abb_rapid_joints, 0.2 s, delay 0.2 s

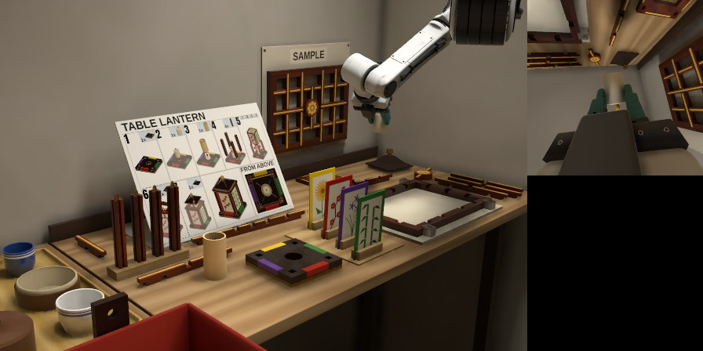R joints 81 98 -130 136 41 -102 -26, 640 -336 214, 1 -77 -64, 100 2 0, 34. Torso joints 519. Base. Camera 104 1224 511, 48 -83 -28, -86 -50 0
MoveAbsJ [81.2,98.0,-129.8,136.5,40.6,-102.0,-26.3], vmax, fine, tool0;
g_MoveTo 34.5;
Set_torso [518.6];
Set_base [0.0,0.0,0.0];

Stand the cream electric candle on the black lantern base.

MoveAbsJ [81.2,97.9,-129.8,136.5,40.7,-102.2,-26.2], vmax, fine, tool0;
g_MoveTo 29.2;
Set_base [-5.6,49.5,3.3];
